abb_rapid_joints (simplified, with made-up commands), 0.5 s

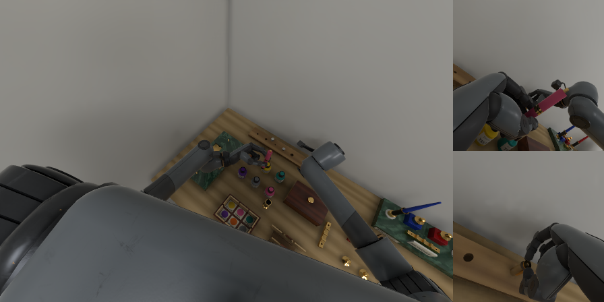R joints 13 31 -41 94 -5 -71 77, 561 -219 65, 0 0 -100, 88 -47 1, 4, tips 17 30 108, 25 58 109, 6 44 71, -13 40 63. L joints -7 18 -20 96 112 -44 -10, 441 -12 143, -17 -99 -1, -99 17 -1, 8, tips 17 -34 123, 25 -59 125, 6 -59 124, -14 -42 56. Torso joints 791. Base. Head 20 60. Camera 113 23 729, 47 17 -87, 34 -94 0
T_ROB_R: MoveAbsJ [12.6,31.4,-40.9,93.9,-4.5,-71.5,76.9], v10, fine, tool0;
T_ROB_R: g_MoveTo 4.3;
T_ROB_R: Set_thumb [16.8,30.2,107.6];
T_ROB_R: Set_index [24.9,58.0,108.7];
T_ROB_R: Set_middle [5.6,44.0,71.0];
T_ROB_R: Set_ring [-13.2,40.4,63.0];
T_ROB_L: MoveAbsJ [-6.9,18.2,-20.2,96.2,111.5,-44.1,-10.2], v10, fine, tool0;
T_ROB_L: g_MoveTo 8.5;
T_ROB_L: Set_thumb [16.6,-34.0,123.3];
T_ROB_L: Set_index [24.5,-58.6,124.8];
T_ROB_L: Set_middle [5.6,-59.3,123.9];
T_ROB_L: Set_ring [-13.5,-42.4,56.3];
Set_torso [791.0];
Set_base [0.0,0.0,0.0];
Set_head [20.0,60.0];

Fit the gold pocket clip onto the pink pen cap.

T_ROB_R: MoveAbsJ [12.4,31.6,-40.6,95.1,-4.4,-72.4,76.7], v20, fine, tool0;
T_ROB_R: g_MoveTo 2.0;
T_ROB_R: Set_thumb [17.1,31.3,107.0];
T_ROB_R: Set_index [25.0,57.0,108.3];
T_ROB_R: Set_middle [5.6,43.9,70.9];
T_ROB_R: Set_ring [-13.2,40.4,62.9];
T_ROB_L: g_MoveTo 0.0;
T_ROB_L: Set_thumb [19.6,-55.4,114.7];
T_ROB_L: Set_index [23.6,-45.9,120.1];
T_ROB_L: Set_middle [5.6,-49.7,120.1];
T_ROB_L: Set_ring [-13.3,-41.6,56.8];
Set_head [19.9,59.9];
